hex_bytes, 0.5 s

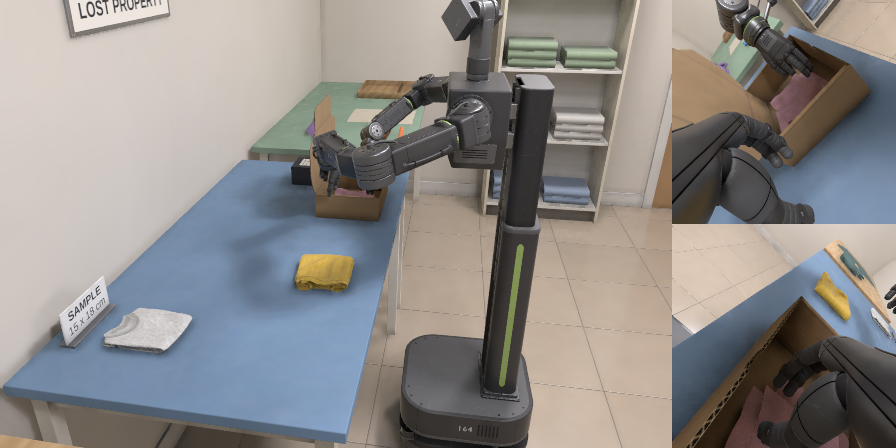R 115 761 1909, -1 100 0, -18 0 -98, 32, tips 13 17 104, 20 62 105, 6 61 105, -8 34 56, -18 33 51. L -22 663 1666, -13 99 3, -18 1 -98, 44, tips 13 -11 105, 20 -67 105, 5 -67 105, -9 -34 56, -18 -33 50. Base. Camera 821, 0 42 91, 100 1 0

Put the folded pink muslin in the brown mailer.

7FE81481A7F581E7FE9C78008008008008008008008008008008008008008008007FF9258207F881B80474C800800800800800800800800800800800800800800800800800800
